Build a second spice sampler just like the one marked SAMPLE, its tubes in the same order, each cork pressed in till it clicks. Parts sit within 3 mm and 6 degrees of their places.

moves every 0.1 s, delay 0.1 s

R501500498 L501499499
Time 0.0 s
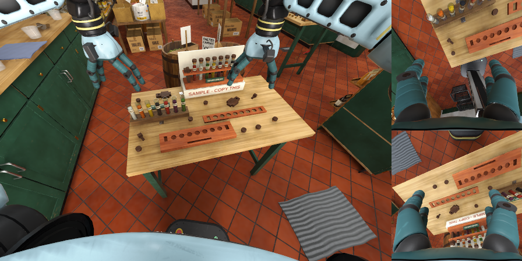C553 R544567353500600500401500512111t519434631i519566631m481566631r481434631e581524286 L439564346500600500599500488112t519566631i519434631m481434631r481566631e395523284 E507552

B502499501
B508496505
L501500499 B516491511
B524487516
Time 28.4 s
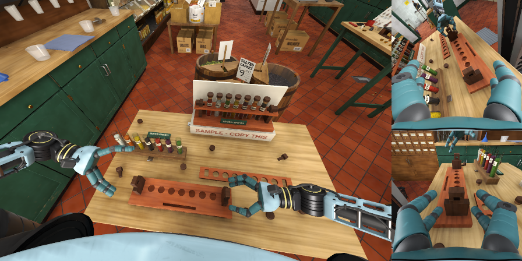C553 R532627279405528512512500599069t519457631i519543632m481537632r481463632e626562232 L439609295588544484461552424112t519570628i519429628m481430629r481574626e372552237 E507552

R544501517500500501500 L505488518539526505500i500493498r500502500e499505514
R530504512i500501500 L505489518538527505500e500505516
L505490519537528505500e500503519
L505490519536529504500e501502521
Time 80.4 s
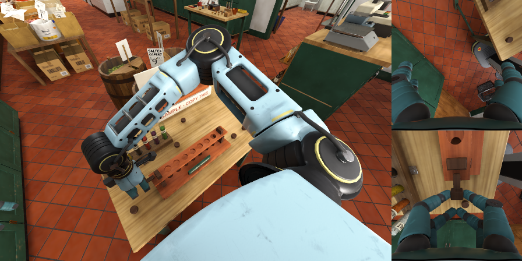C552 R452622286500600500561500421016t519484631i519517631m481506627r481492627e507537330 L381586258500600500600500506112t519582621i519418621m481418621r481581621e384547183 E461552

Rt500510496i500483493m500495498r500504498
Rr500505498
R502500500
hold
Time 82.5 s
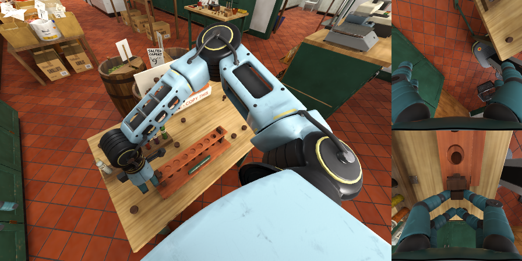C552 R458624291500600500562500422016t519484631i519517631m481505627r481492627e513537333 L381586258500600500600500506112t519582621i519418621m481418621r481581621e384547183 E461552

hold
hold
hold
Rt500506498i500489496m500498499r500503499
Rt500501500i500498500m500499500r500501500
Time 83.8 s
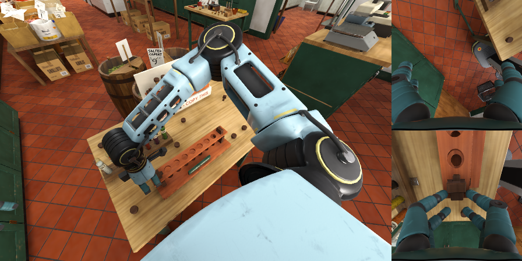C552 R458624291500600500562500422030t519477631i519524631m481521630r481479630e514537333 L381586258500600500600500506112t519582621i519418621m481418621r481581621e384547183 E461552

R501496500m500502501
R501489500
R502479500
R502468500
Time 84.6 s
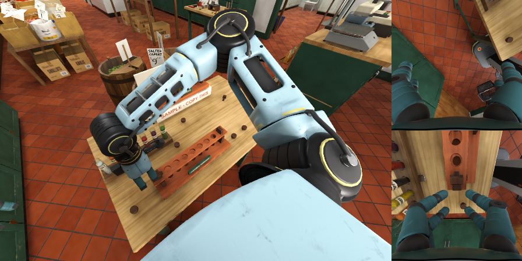C552 R458611291500600500562500422030t519477631i519523631m481523631r481477631e517532333 L381586258500600500600500506112t519582621i519418621m481418621r481581621e384547183 E461552

hold
hold
hold
hold
B500499500
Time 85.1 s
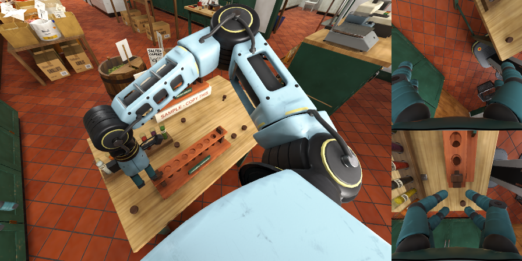C552 R458607291500600500562500422030t519477631i519523631m481523631r481477631e519530333 L381586258500600500600500506112t519582621i519418621m481418621r481581621e384547183 E461552

B500493500
B500483500
B500472500
B500463500
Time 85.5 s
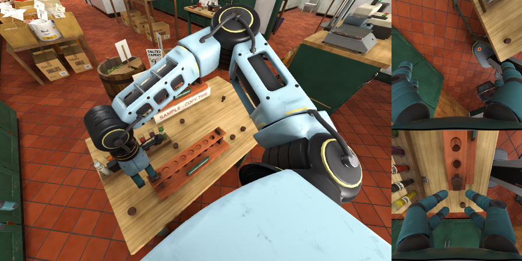C552 R459607292500600500562500422030t519477631i519523631m481523631r481477631e521530334 L382586259500600500600499506112t519582621i519418621m481418621r481581621e385547185 E461552

B500454500
L502499500 B500446500
B500440499
B500436499
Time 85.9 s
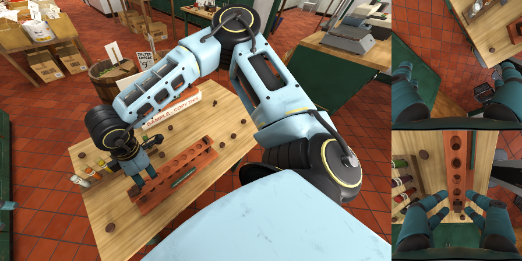C552 R459607292500600500562500422030t519477631i519523631m481523631r481477631e517530331 L381586259500600500600500506112t519582621i519418621m481418621r481581621e382547182 E461552

B500432500
B500429500
B500428500
B500430499
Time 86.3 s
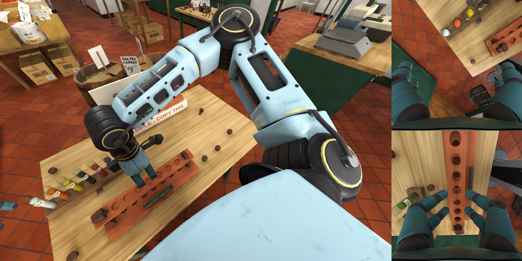C552 R458607292500600500562500422030t519477631i519523631m481523631r481477631e519530333 L381586258500600500600500506112t519582621i519418621m481418621r481581621e384547183 E461552

B500433499
B500437500
B500442500
B500449500
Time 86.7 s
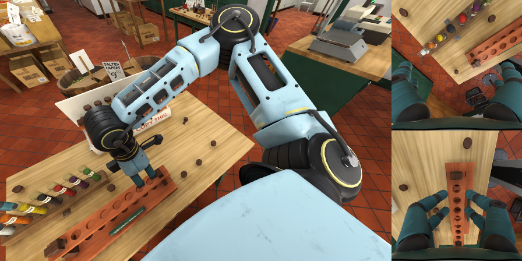C552 R458607291500600500562500422030t519477631i519523631m481523631r481477631e516530330 L381585258500600500600500506112t519582621i519418621m481418621r481581621e381547181 E461552

B500457500
B500465500
B500475500
B500486500
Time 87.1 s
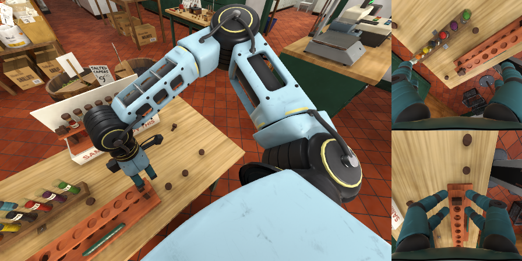C552 R458607291500600500562500422030t519477631i519523631m481523631r481477631e517530331 L381585258500600500600500506112t519582621i519418621m481418621r481581621e382547182 E461552

hold
hold
hold
hold
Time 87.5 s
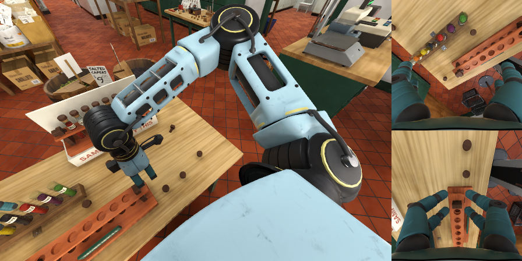C552 R458607291500600500562500422030t519477631i519523631m481523631r481477631e519530333 L381586258500600500600500506112t519582621i519418621m481418621r481581621e384547183 E461552

hold
E501500
E513501
E538504
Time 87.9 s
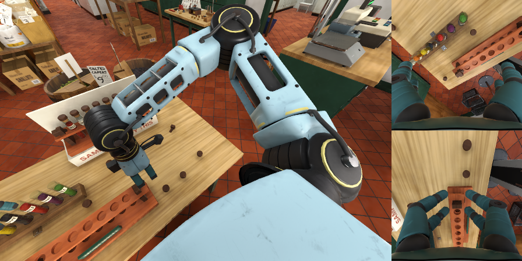C552 R458607292500600500562500422030t519477631i519523631m481523631r481477631e519530333 L381586258500600500600500506112t519582621i519418621m481418621r481581621e383547184 E461552

E572507
E605510
E630513
E641514
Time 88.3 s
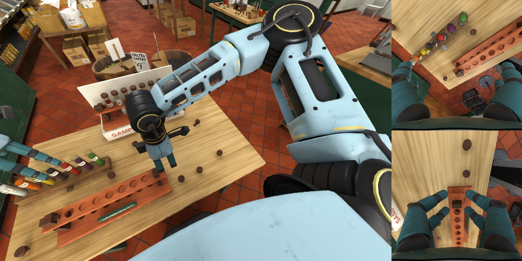C554 R478607301500600500536500407030t519477631i519523631m481523631r481477631e548529323 L394585293500600500597500476112t519582621i519418621m481418621r481581621e375546221 E478554

E638514
E621512
E591509
E555505
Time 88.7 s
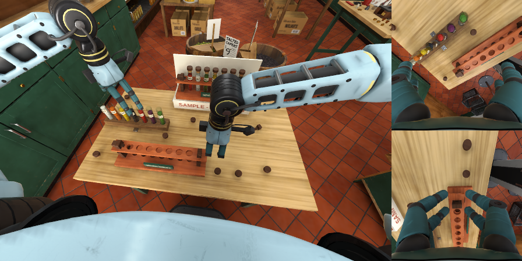C557 R518606302500600500480500402030t519477631i519523631m481523631r481477631e589528283 L443584340500600500569500428112t519582621i519418621m481418621r481581621e388545289 E510557

hold
hold
hold
hold
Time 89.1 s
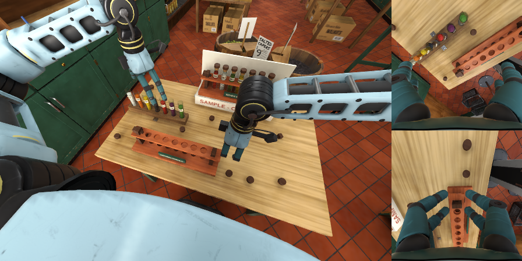C558 R528606299500600500467500406030t519477631i519523631m481523631r481477631e595528270 L458584347500600500558500419112t519582621i519418621m481418621r481581621e396545304 E518558

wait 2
B500499500
B500493500
B500483500
B500470500
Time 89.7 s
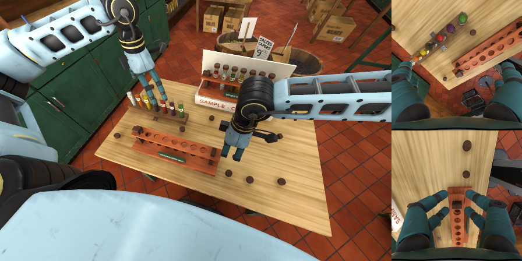C558 R528606299501600500467500406030t519477631i519523631m481523631r481477631e595528270 L459584347500600500558500419112t519582621i519418621m481418621r481581621e397545304 E518558

B501459500
B501449501
B501441501
B501436500
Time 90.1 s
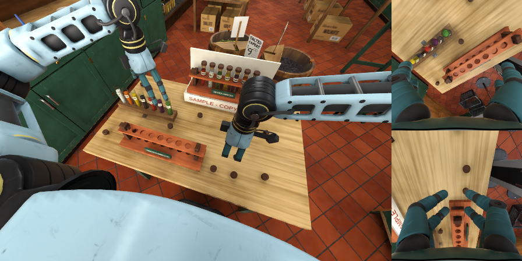C558 R528606299500600500467500406030t519477631i519523631m481523631r481477631e593528270 L459584346500600500558500419112t519582621i519418621m481418621r481581621e394545306 E518558

B501433500
B501432500
B501434501
B501438501
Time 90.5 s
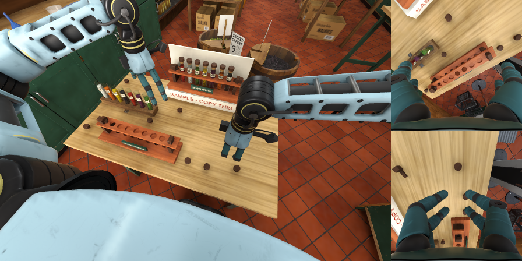C558 R528606299500600500467500406030t519477631i519523631m481523631r481477631e592528271 L458584347500600500558500419112t519582621i519418621m481418621r481581621e393545305 E518558

B501444501
B500452500
B500462500
B500473500
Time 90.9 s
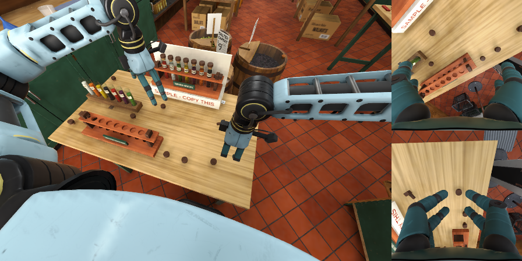C558 R527606299500600500467500406030t519477631i519523631m481523631r481477631e592528271 L458584347500600500558500419112t519582621i519418621m481418621r481581621e393545305 E518558

B500485500
hold
hold
hold
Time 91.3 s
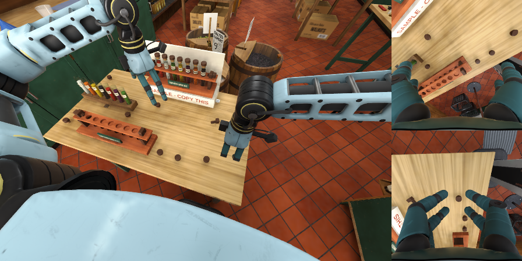C558 R527606299500600500467500406030t519477631i519523631m481523631r481477631e594528271 L458584347500600500558500419112t519582621i519418621m481418621r481581621e396545304 E518558

hold
hold
hold
hold
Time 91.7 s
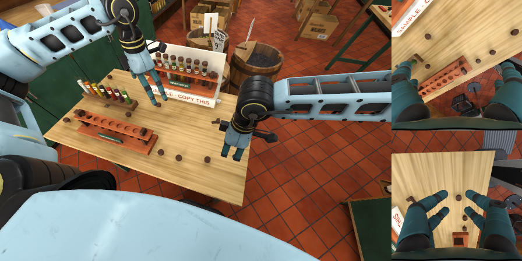C558 R528606299500600500467500406030t519477631i519523631m481523631r481477631e595528270 L458584347500600500558500419112t519582621i519418621m481418621r481581621e396545304 E518558

hold
E502499
E519494
E549484
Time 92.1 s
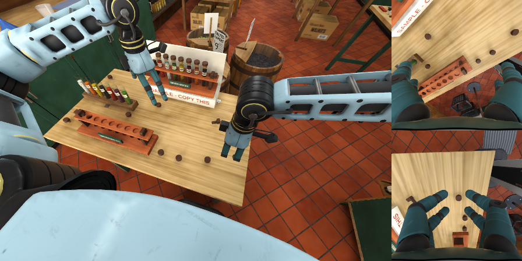C558 R528606299500600500467500406030t519477631i519523631m481523631r481477631e595528270 L459584347500600500558500419112t519582621i519418621m481418621r481581621e397545305 E518557

E581473
E603465
E604465
E583472
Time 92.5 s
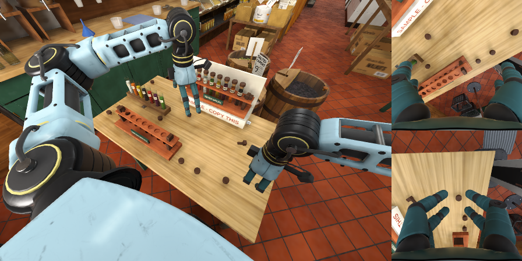C551 R547608285500600500438500421030t519477631i519523631m481523631r481477631e602530236 L497586352500600500529500404112t519582621i519418621m481418621r481581621e425547332 E537551

E550483
hold
hold
hold
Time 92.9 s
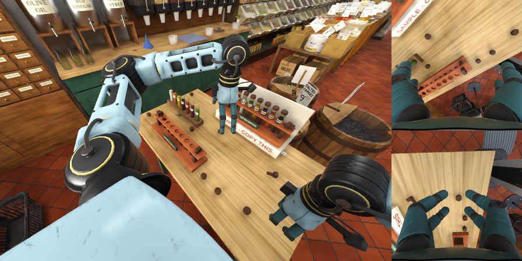C547 R558609271500600500422500437030t519477631i519523631m481523631r481477631e600532212 L524587349500600500507500400112t519582621i519418621m481418621r481581621e449548345 E550547

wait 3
Li500501500r500501500
Lt500496502i500504502m500503502r500498502
Lt500491506i500509506m500509506r500492506
Lt500486509i500513509m500514509r500487509
Lt500487508i500513508m500514508r500486508
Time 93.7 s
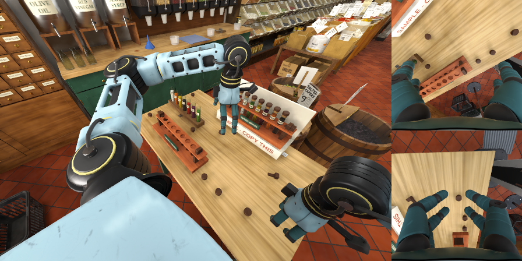C547 R558609271500600500422500437030t519477631i519523631m481523631r481477631e600532211 L525587348500600500506500400112t519577625i519422624m481422624r481578624e450548345 E550547

hold
hold
Lr500498501
hold
R503498496 L503501497500497500500t500490500i500511500m500511500r500489500
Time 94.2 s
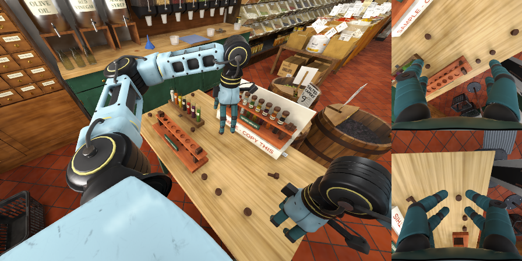C547 R558609271500600500422500437030t519477631i519523631m481523631r481477631e600532211 L525587348500600500506500400112t519566631i519433631m481433631r481566631e450548345 E550547

R510493490 L509505494500490500500t500488500i500513500m500513500r500487500
R520486483 L518510490500480500500t500489500i500512500m500512500r500488500
R530480475 L527515485500470500500t500489500i500511500m500512500r500488500
R535476471 L534519482500463500500t500489500i500512500m500512500r500488500
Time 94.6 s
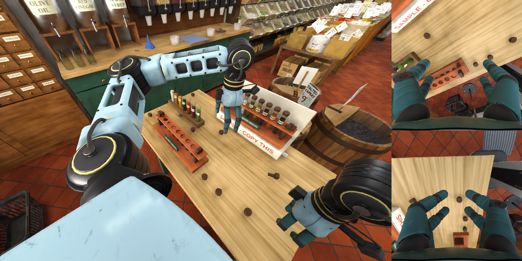C547 R562607268500600500422500437030t519477631i519523631m481523631r481477631e602531207 L528589347500600500519500402092t519554631i519446631m481446631r481554631e452549345 E550547

R534477472 L538521480500459500500t500489500i500512500m500512500r500488500
R527481477 L538522480501458500500t500489500i500512500m500512500r500488500
R516489485 L538523481501457499500t500489500i500512500m500512500r500488500
L538523481501457499500t500489500i500512500m500512500r500488500
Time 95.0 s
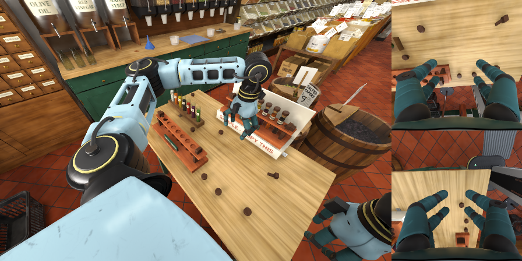C547 R572600261500600501422500437030t519477631i519523631m481523631r481477631e604530193 L540596341499600500559500420066t519541631i519458631m481459631r481541631e462550347 E550547

L539523481500456499500t500488500i500512500m500512500r500488500e538504497
L539523481500456499500t500493500i500508500m500507500r500493500e539504495
L539523480500457499500t500496499i500506499m500506499r500493499e539505493
L539523480501457499500t500497500i500502500m500503500r500497500e539507491
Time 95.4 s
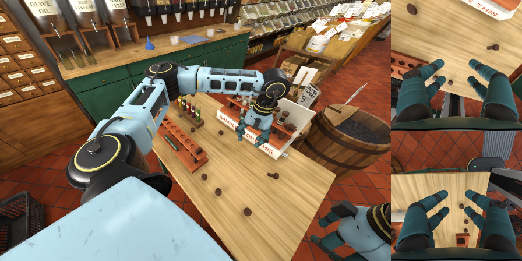C547 R573600259500600500422500437030t519477631i519523631m481523631r481477631e604531191 L552604336499600500590500456042t519529632i519470631m481471631r481529631e475552346 E550547

L538523480501457500500t500496499i500504499m500504499r500496499e539509489
L538522481501456499500t500492498i500511498m500510498r500490498e540509487
L538522481500456499500t500499500i500502500m500502500r500498500e540508485
L539523481500456499500t500495499i500508499m500508499r500492499e539509482
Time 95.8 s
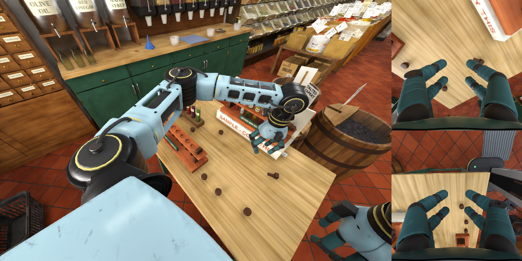C547 R573599259500600500422500437030t519477631i519523631m481523631r481477631e604530191 L564611330499600500600501503030t519523630i519477630m481477630r481523630e488553343 E550547

L539523481500457499500t500503501i500497501m500497501r500503501e540512479
L539523481501457499500e541512476
L538523481501457499500t500503501
L537525481501457499500
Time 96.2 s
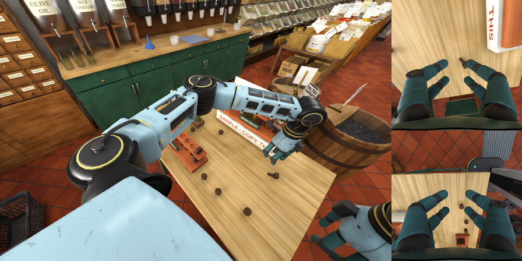C547 R573599259500600500422500437030t519477631i519523631m481523631r481477631e604530191 L577619324499600500587501548032t519525631i519476631m481476631r481523631e500556337 E550547

L536526482501456499500
L532527484501458499500
L525527487500463499500
L517525491500471499500
